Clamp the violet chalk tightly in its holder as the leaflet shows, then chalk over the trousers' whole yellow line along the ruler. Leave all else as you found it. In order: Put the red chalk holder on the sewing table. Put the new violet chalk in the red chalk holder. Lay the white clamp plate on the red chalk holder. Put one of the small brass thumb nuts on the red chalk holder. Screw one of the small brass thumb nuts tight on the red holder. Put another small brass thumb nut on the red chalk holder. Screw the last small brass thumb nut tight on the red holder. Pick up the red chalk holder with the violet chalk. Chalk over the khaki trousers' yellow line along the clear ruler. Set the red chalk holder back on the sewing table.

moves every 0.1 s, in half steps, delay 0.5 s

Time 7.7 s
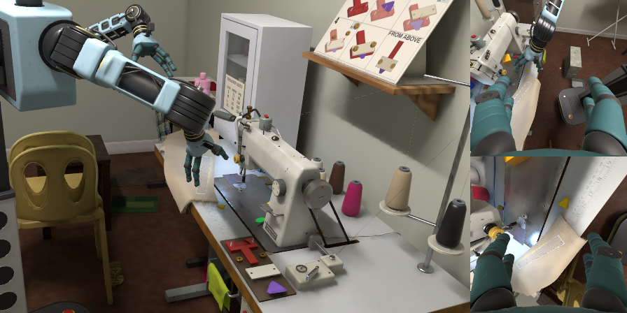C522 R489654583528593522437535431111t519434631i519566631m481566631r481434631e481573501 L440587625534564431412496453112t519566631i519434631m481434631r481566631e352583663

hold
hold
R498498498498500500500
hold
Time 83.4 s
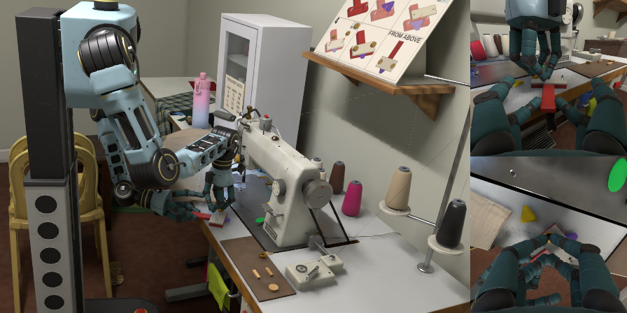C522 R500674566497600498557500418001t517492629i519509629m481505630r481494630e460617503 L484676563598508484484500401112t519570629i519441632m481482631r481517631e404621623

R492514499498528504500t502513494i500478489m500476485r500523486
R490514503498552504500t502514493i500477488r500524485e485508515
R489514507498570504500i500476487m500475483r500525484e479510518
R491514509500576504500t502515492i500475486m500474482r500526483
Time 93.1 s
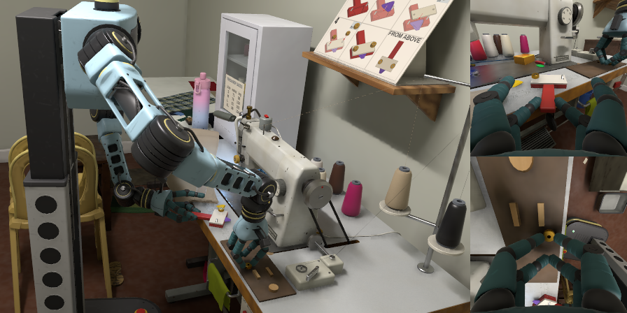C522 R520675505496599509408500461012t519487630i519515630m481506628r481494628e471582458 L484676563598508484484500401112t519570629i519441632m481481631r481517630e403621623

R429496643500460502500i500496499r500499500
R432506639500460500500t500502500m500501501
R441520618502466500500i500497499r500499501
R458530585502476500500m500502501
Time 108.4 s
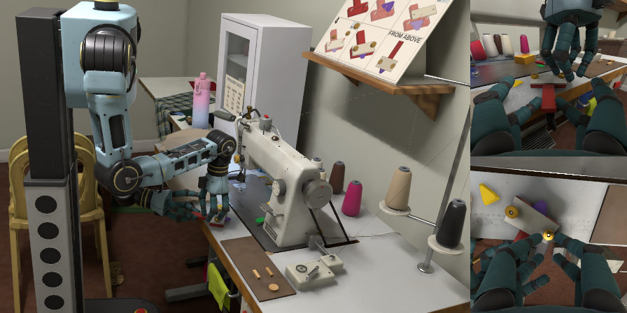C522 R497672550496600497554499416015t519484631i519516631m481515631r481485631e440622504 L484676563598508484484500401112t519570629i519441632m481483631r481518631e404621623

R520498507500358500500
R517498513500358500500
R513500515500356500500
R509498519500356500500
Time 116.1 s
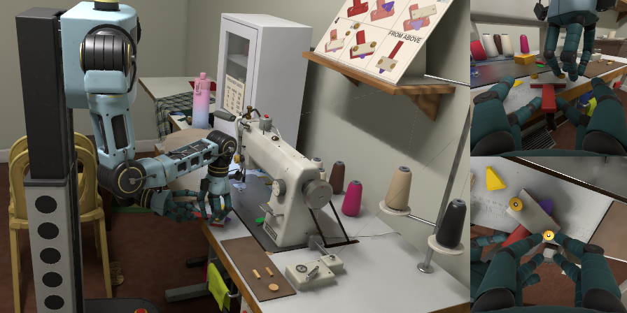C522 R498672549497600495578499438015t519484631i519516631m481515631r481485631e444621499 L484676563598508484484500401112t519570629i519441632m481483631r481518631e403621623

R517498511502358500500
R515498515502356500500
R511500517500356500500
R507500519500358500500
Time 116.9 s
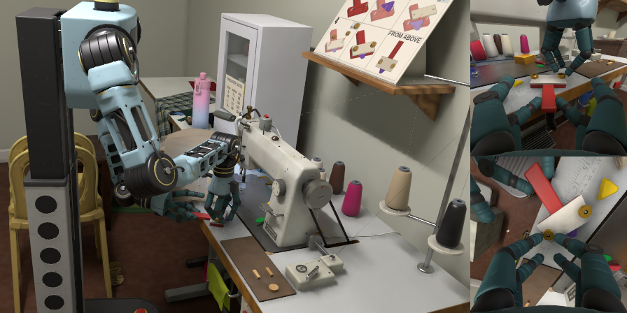C522 R505672550505600497550500587015t519484631i519516631m481516631r481485631e463612486 L484676563598508484484500401112t519570629i519441632m481483631r481518631e403621623

R485498517500356500500
R481498515500358500500
R479498511500358500500
R477498506500358500500
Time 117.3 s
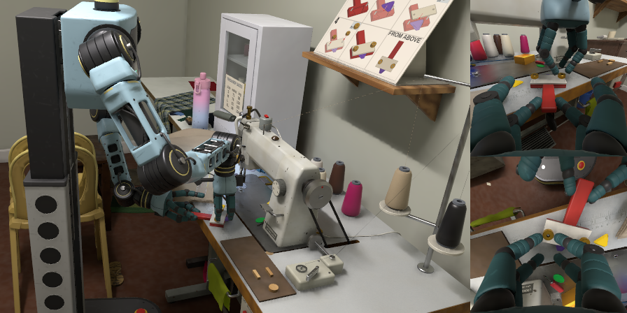C522 R505672554505600501467500594015t519484631i519516631m481516631r481485631e471607485 L484676563598508484484500401112t519570629i519441632m481483631r481518631e403621623

R478500502500356500500
R478500496500356500500
R478502492500356502500
R481506489500366502500
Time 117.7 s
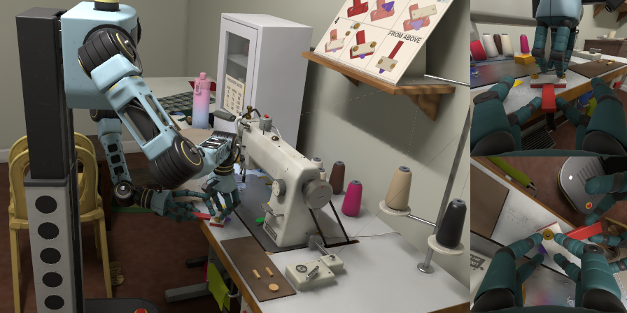C522 R502672557502600504407500537015t519484631i519516631m481516631r481485631e476602484 L484676563598508484484500401112t519570629i519441632m481483631r481518631e403621623

R487504491500406500500
R492502495500450500500
hold
hold
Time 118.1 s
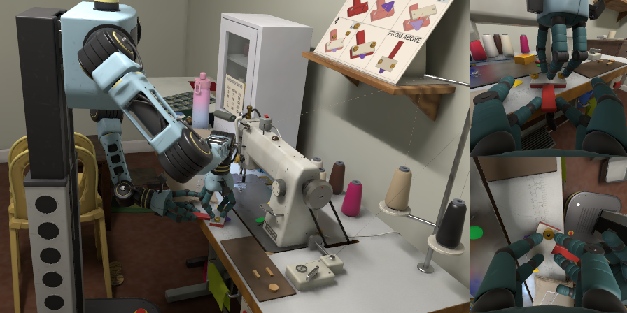C522 R499672556498600504412500453015t519484631i519516631m481516631r481485631e481597483 L484676563598508484484500401112t519570629i519441632m481483631r481518631e403621623

hold
hold
R498500502500502500500t500504500i500496500m500496500r500504500
R500500502500506500500
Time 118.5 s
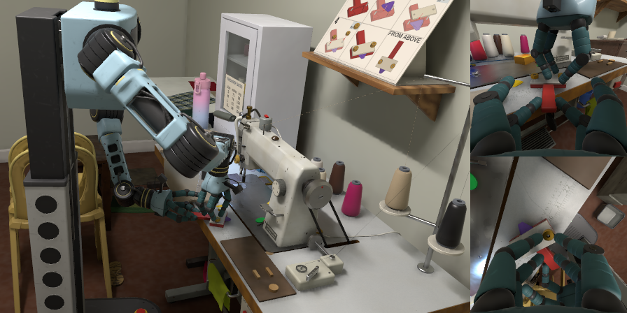C522 R497673555496600503438500421015t519484631i519516631m481516631r481485631e483594483 L484676563598508484484500401112t519570629i519441632m481483631r481518631e403621623

R500500502500506500500t500504500m500496500r500504500
R500500502500508500500t500499500i500501500m500496500r500504500
R498500500500508500500m500496500r500504500
R500500502500514500500m500496500r500504500
R506502504500550500500m500496500r500505500
R511504509500594500500m500496500
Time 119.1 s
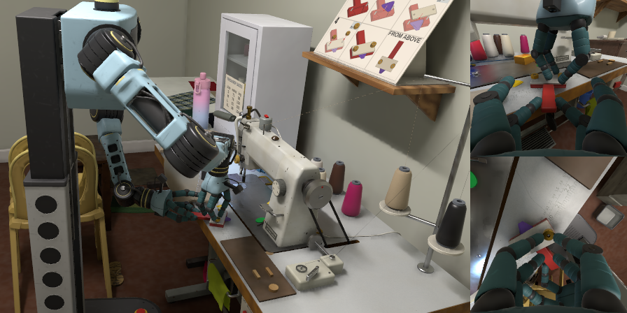C522 R497673555496600503437500422010t519487631i519514631m481513631r481487631e483594483 L484676563598508484484500401112t519570629i519441632m481483631r481518631e403621623

R515504509500624500500t500504499i500494498m500494498r500506498
R518502507500636500500t500505498i500491497m500493496r500507496
R518502503500640500500t500506498m500493496
R520504499500642500500
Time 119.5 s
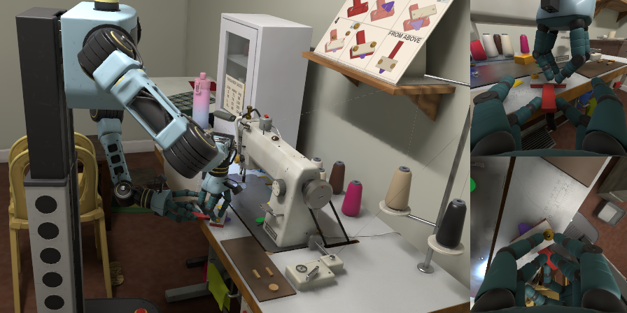C522 R497673555496600503434500425012t519486631i519515631m481509631r481491631e483595483 L484676563598508484484500401112t519570629i519441632m481483631r481518631e403621623

R519506493500642500500
R517506489500642498500
R513506487500640498500
R511508483500640500500
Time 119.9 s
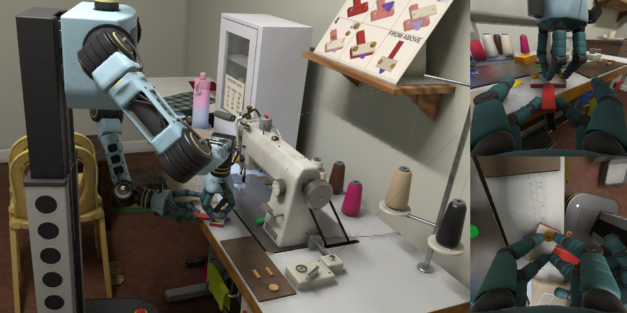C522 R500674557499600505401499490011t518486631i519514630m481506630r481494630e478600484 L484676563598508484484500401112t519570629i519441632m481483631r481518631e403621623

R505508480500640500500
R501508480500642500500
R497508480498642500500
R493506479498638500500t500507498i500490497m500492497r500508497
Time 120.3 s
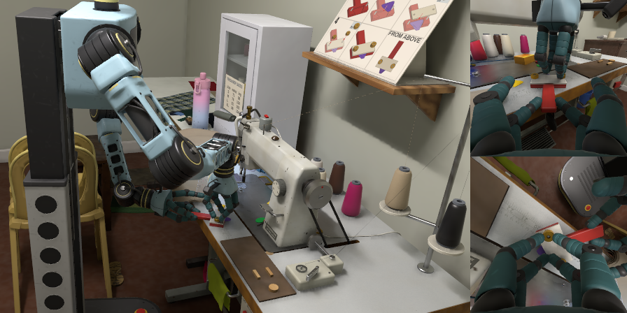C522 R504674556503600504420499560010t518487630i519514630m481506630r481494630e474603484 L484676563598508484484500401112t519570629i519441632m481483631r481518631e403621623

R491506483498622498500t500509497i500489496m500491496r500510496
R491504487498604498500i500488496m500489495r500511495
R489502489500590498500t500510496i500486495m500488494r500512494
R489502491500584498500t500511496i500485494m500487493r500513493
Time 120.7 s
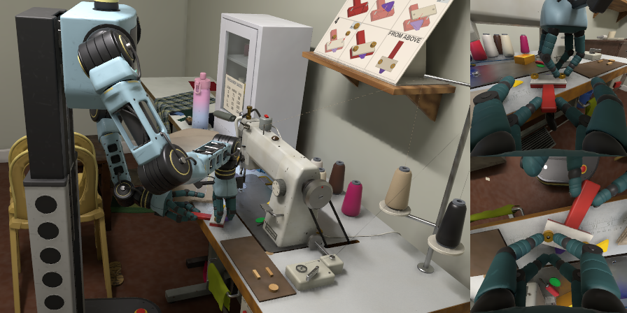C522 R505674552505600500502500600012t518486631i519514630m481506630r481494630e467610486 L484676563598508484484500401112t519570629i519441632m481483631r481518631e403621623

R488502493500582500500t500512496i500484494m500486493r500514493
R486502495498582500500t500512495i500482492m500485492r500515492e473514514
R486502497498582500500t500513495i500481492m500484491r500516491
R486502497498584500500t500514494i500480491m500482490r500518490
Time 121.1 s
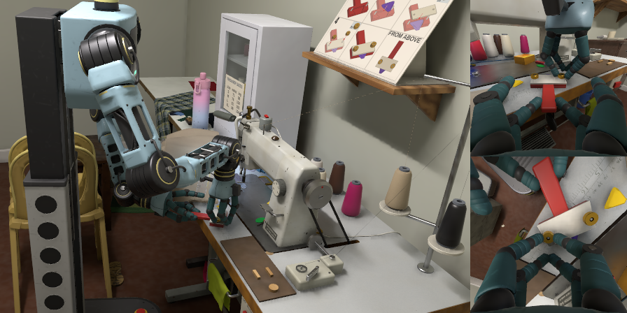C522 R504675549503600497567500575012t518486631i519514631m481506630r481494630e460614488 L484676563598508484484500401112t519570629i519441632m481483631r481518631e403621623

R486502499498584500500i500479490m500481490
R486502501498582500500t501515494i500478490m500480489r500520489
R486502503500582498500t501516493i500476489m500479488r500521488
R486502505500582498500t501517493i500475488m500478487r500522487
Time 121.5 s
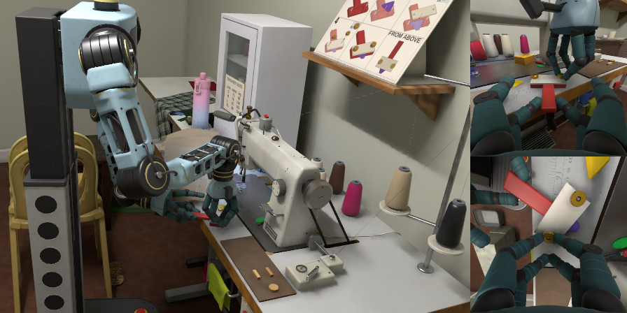C522 R502675548501600495594500534011t518486630i519514631m481506630r481495630e455616490 L484676563598508484484500401112t519570629i519441632m481483631r481518631e403621623

R488502505498582500500t500517492i500474487m500477486r500523486
R487502507498578500500t500518492i500473486m500476485r500524485
R492502505498556500500t500519491i500472485m500475484r500525484
Rt500520491i500471484r500526483
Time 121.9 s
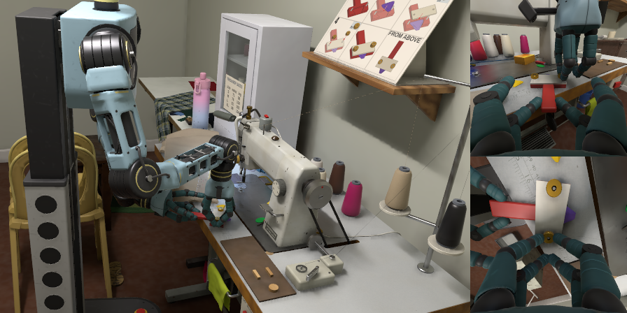C522 R500675548499600495600501490011t518486630i519514631m481505630r481495630e451618493 L484676563598508484484500401112t519570629i519441632m481483631r481518631e403621623

Rt500520490i500470483m500474482r500527482
Rt500521490i500469482m500473481r500528481
Rt500522489i500468481m500472480r500528480
Ri500467480m500471480r500529479
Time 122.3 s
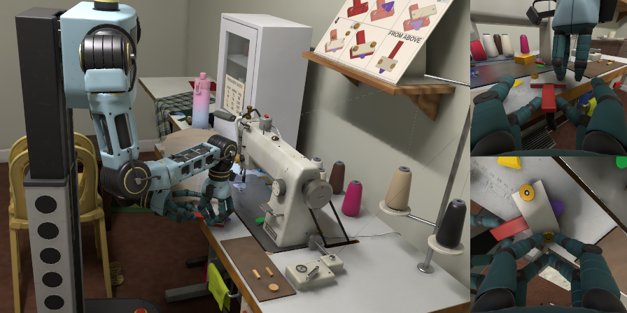C522 R498675549497600496580500440011t519486630i519514631m481505630r481495630e443621499 L484676563598508484484500401112t519570629i519441632m481483631r481518631e404621623

R498502502500514500500t500523488i500466479m500470478r500530478
R496502506500542500500i500465478m500469477r500531477
R493502510500568500500t500524487i500464477m500468476r500532476
R491502511500582500500e473504536
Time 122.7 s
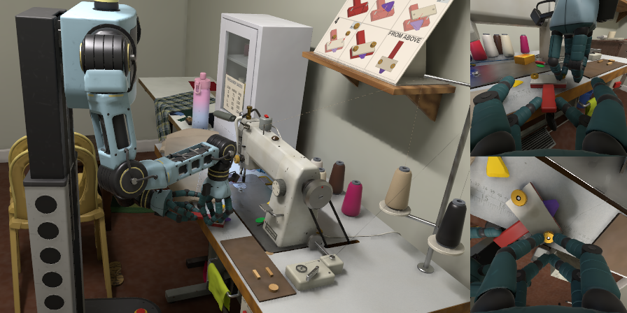C522 R498675549497600496575500434010t519487630i519514631m481505630r481495630e443621500 L484676563598508484484500401112t519570629i519441632m481483631r481518631e404621623

R493502512500586500500
R495502514500586500500
R495502512500570500500
R497502508500542500500
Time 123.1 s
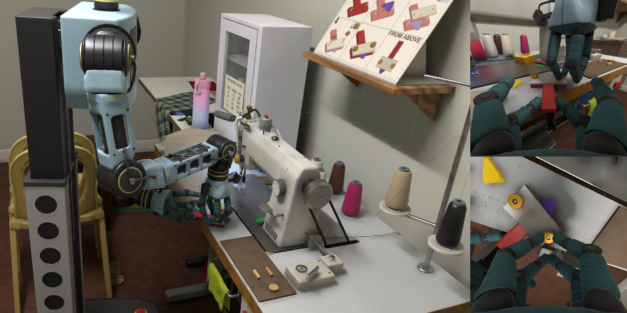C522 R497675550496600497560500420010t519487630i519513631m481505630r481495630e440622503 L484676563598508484484500401112t519570629i519441632m481483631r481518631e404621623

hold
hold
hold
Rt500519491i500471484m500475483r500526483
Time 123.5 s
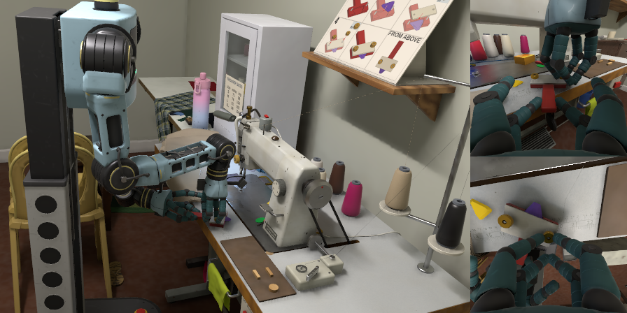C522 R496675552495600499515500401010t519487630i519514631m481505630r481495630e435622510 L484676563598508484484500401112t519570629i519441632m481483631r481518631e404621623

Rt500507498i500489496m500491496r500509496
Rt500499500i500501500m500501500r500499500
Rt500497500i500503500m500503500r500497500
Rt500495500i500505500m500505500r500495500
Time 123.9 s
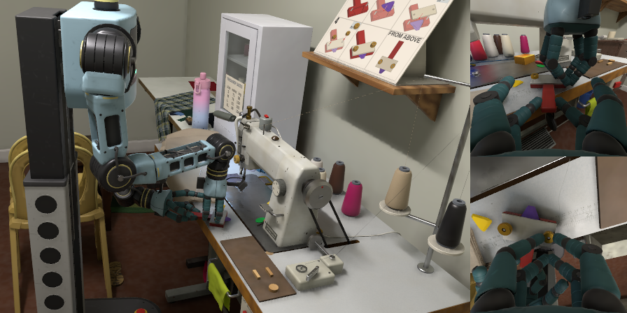C522 R496675552495600500507500400011t519486630i519514631m481506630r481495630e435622511 L484676563598508484484500401112t519570629i519441632m481483631r481518631e404621623

Rt500493500i500505500m500510500r500490500
Rt500492501m500510501r500490501
Rt500492501i500501500m500508501r500492501
R500498500500492500500i500499500
R502490494500450500500t500494501r500497500
R505480486500404500500t500496502
R507480482500370500500t500502501m500501500
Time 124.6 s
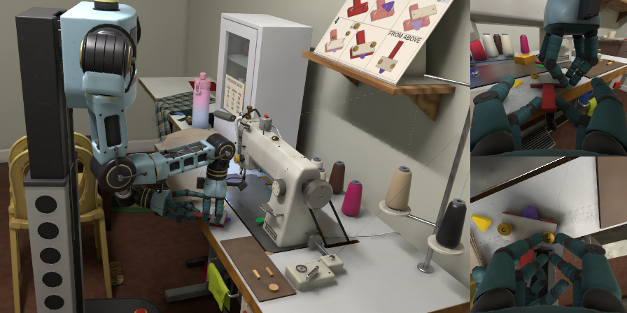C522 R496675552495600500507500400021t519482630i519519631m481512630r481488630e434622511 L484676563598508484484500401112t519570629i519441632m481483631r481518631e404621623

R511488483500358500500t500506500e561488428
R515496485500356500500
R517498487500356502500
R519498493500356502500t500502500
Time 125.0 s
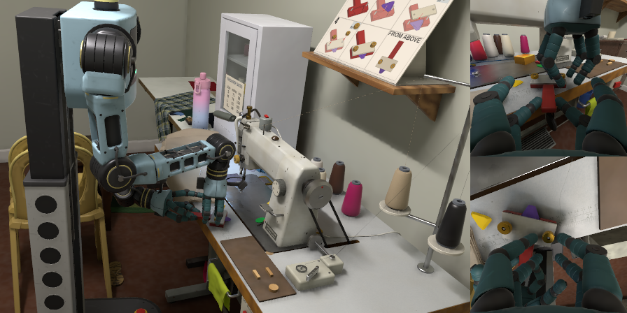C522 R496675552495600499515500401027t519476631i519520631m481518631r481482631e435622510 L484676563598508484484500401112t519570629i519441632m481483631r481518631e404621623

R520500497500356500500
R520500503500354500500
R520500507500354500500
R517502511500354502500
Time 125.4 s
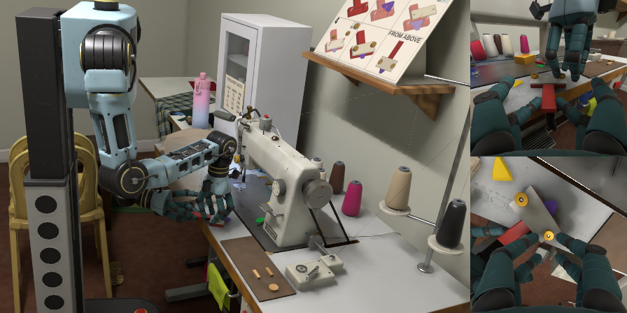C522 R498672549498600496581499442023t519479631i519519631m481519631r481481631e445621499 L484676563598508484484500401112t519570629i519441632m481483631r481518631e404621623

R515506513500364502500
R509504511500404500500
R504502506502450500500
hold
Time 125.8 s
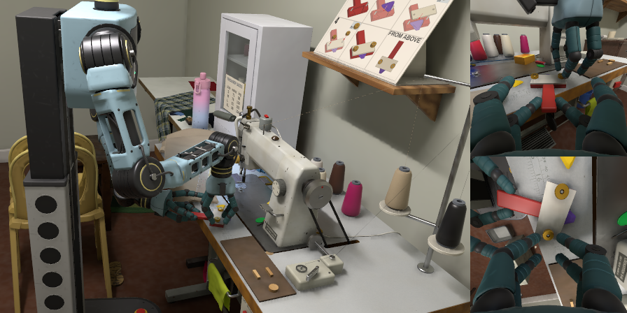C522 R502672548502600495593500536022t519481631i519519631m481519631r481481631e457615489 L484676563598508484484500401112t519570629i519441632m481483631r481518631e404621623

hold
hold
hold
hold
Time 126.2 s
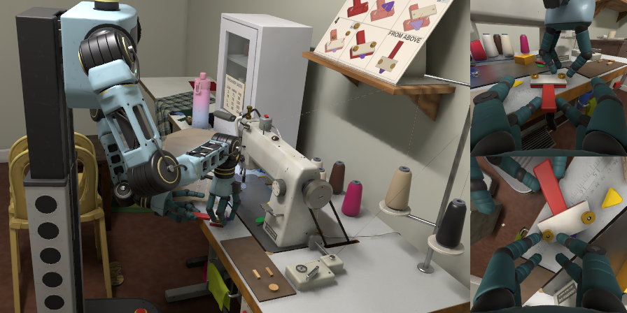C522 R505673550505600497547500588022t519481631i519519631m481519631r481481631e464611486 L484676563598508484484500401112t519570629i519441632m481483631r481518631e404621623

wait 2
Rt500506500i500495500m500495500r500505500
hold
Rt500506500m500495500
Rt500506500i500495500m500495500r500505500
Rt500501500i500495500m500495500r500505500
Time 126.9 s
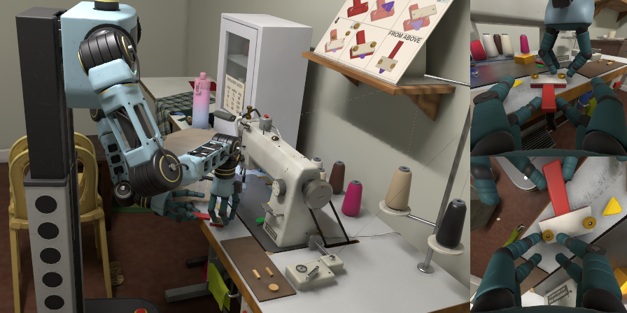C522 R505673550505600498544500590022t519481631i519519631m481519631r481481631e464611486 L484676563598508484484500401112t519570629i519441632m481483631r481518631e404621623

Ri500501500m500495500r500505500
R498500500t500499499i500501500m500495500r500505500
Rm500495500r500505500
Rm500495500r500505500
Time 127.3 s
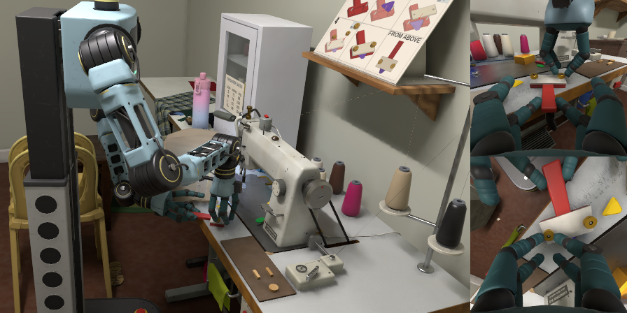C522 R505673550505600498544500590011t519487632i519515631m481514631r481486631e464611486 L484676563598508484484500401112t519570629i519441632m481483631r481518631e404621623

Rt500501500i500498500m500499500r500501500
Rt500506498i500490496m500493496r500507496
hold
R498502500t500506498m500492496r500507496
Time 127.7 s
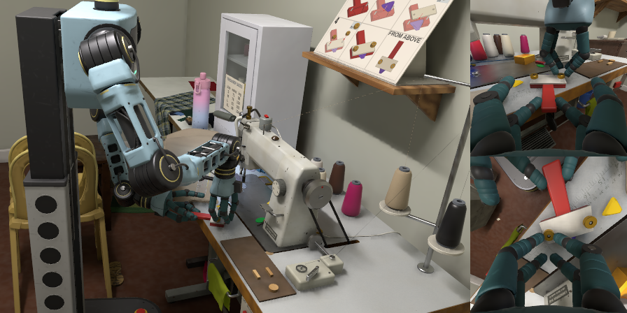C522 R505673550505600498544500590012t519486631i519515631m481508631r481491631e464611486 L484676563598508484484500401112t519570629i519441632m481483631r481518631e404621623

R498510500i500493498r500507497
R496514498498516500500t500504499i500494498m500491496r500509496
R494514494498544500500i500493498m500490496r500510496
R491514491498568500500t500505498i500491497m500489495r500511495
R489514489500582500500t500506497i500490496m500488494r500512494
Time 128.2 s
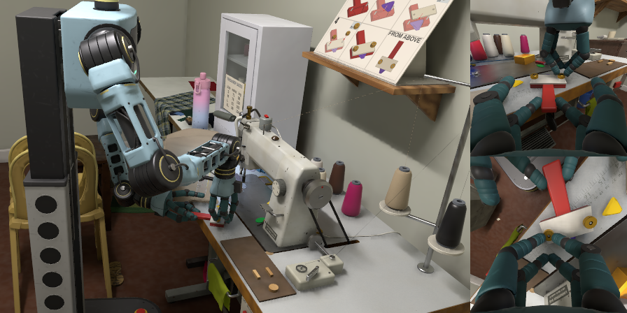C522 R505673550505600498544500590005t519489630i519511630m481506630r481494630e464611486 L484676563598508484484500401112t519570629i519441632m481483631r481518631e404621623

R491514491498570500500t500507497i500489495m500486493r500513493
R492514493498544500500t500507497i500488495m500485492r500515493
Rt500508497i500487494m500484491r500516492
hold
